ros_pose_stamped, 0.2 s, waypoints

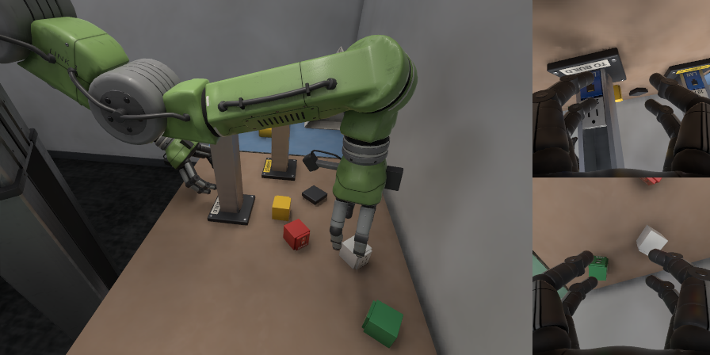R 411 -474 156, 5 -9 -99, 86 51 0, 64, tips 18 -40 146, 18 40 146, -18 40 146, -18 -40 146. L 301 -86 69, 55 -47 -69, 76 63 17, 64, tips 18 40 147, 18 -40 147, -18 -40 147, -18 40 147. Base. Camera 127 -647 492, 42 68 -60, 85 -52 -1
right_pose: {position: {x: 0.4106, y: -0.4739, z: 0.1563}, orientation: {x: 0.493, y: 0.868, z: -0.025, w: 0.045}}
right_gripper: {position: 0.0635}
right_thumb: {thumb_x: 0.0184, thumb_y: -0.0396, thumb_z: 0.1461}
right_index: {index_x: 0.0184, index_y: 0.0399, index_z: 0.1464}
right_middle: {middle_x: -0.0184, middle_y: 0.0396, middle_z: 0.1463}
right_ring: {ring_x: -0.0184, ring_y: -0.0397, ring_z: 0.1464}
left_pose: {position: {x: 0.3011, y: -0.0864, z: 0.0693}, orientation: {x: 0.420, y: 0.817, z: -0.093, w: 0.384}}
left_gripper: {position: 0.0643}
left_thumb: {thumb_x: 0.0184, thumb_y: 0.0403, thumb_z: 0.1465}
left_index: {index_x: 0.0184, index_y: -0.0399, index_z: 0.1469}
left_middle: {middle_x: -0.0184, middle_y: -0.0400, middle_z: 0.1469}
left_ring: {ring_x: -0.0184, ring_y: 0.0398, ring_z: 0.1466}
base: {forward: 0.0000, left: 0.0000, turn_left: 0.000}

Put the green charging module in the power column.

right_pose: {position: {x: 0.4008, y: -0.5263, z: 0.1254}, orientation: {x: 0.530, y: 0.846, z: -0.030, w: 0.052}}
right_gripper: {position: 0.0639}
right_thumb: {thumb_x: 0.0184, thumb_y: -0.0397, thumb_z: 0.1461}
right_index: {index_x: 0.0184, index_y: 0.0405, index_z: 0.1464}
right_middle: {middle_x: -0.0184, middle_y: 0.0402, middle_z: 0.1463}
right_ring: {ring_x: -0.0184, ring_y: -0.0397, ring_z: 0.1463}
left_pose: {position: {x: 0.3011, y: -0.0863, z: 0.0693}, orientation: {x: 0.420, y: 0.817, z: -0.093, w: 0.385}}
left_gripper: {position: 0.0647}
left_thumb: {thumb_x: 0.0184, thumb_y: 0.0409, thumb_z: 0.1468}
left_index: {index_x: 0.0184, index_y: -0.0402, index_z: 0.1469}
left_middle: {middle_x: -0.0184, middle_y: -0.0397, middle_z: 0.1470}
left_ring: {ring_x: -0.0184, ring_y: 0.0402, ring_z: 0.1469}
